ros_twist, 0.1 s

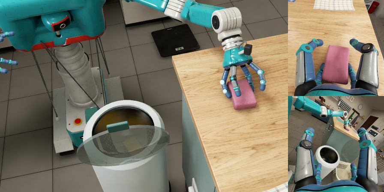R 398 -119 983, 17 98 -12, 95 -20 -25, 126, tips 0 -73 123, 72 0 123, 0 72 123, -72 0 123. L 721 582 941, 79 5 -61, 48 -65 58, 88, tips 0 52 123, 49 0 124, 0 -50 124, -50 0 124. Camera 1293 242 1702, -64 5 -77, 18 98 -9

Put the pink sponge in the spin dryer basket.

right_twist: {linear: {x: 0.000, y: 0.000, z: 0.000}, angular: {x: 0.00, y: 0.00, z: 0.00}}
right_gripper: {position: 0.126}
right_thumb: {thumb_x: 0.000, thumb_y: 0.000, thumb_z: 0.000}
right_index: {index_x: 0.000, index_y: 0.000, index_z: 0.000}
right_middle: {middle_x: 0.000, middle_y: 0.000, middle_z: 0.000}
right_ring: {ring_x: 0.000, ring_y: 0.000, ring_z: 0.000}
left_twist: {linear: {x: -0.004, y: -0.003, z: -0.005}, angular: {x: 0.00, y: 0.00, z: 0.00}}
left_gripper: {position: 0.079}
left_thumb: {thumb_x: 0.000, thumb_y: -0.047, thumb_z: -0.005}
left_index: {index_x: -0.070, index_y: 0.000, index_z: -0.010}
left_middle: {middle_x: 0.000, middle_y: 0.071, middle_z: -0.010}
left_ring: {ring_x: 0.078, ring_y: 0.000, ring_z: -0.010}
